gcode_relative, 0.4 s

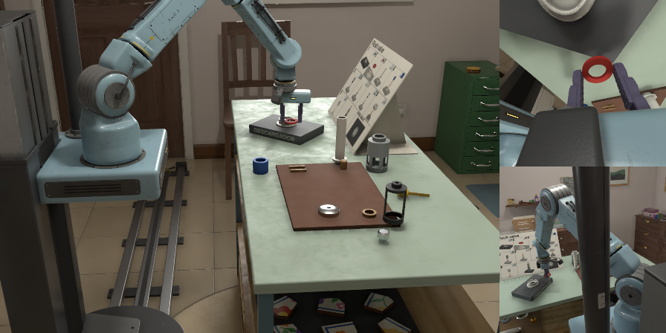R 538 257 80, 0 0 -100, 98 -18 0, 41. Base. Camera 328 -1369 612, 6 92 -39, 100 -7 -1

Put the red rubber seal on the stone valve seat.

G91 G1 X-1.4 Y75.1 Z-2.1 A-0.2 B0.2 C7.8 S40.0
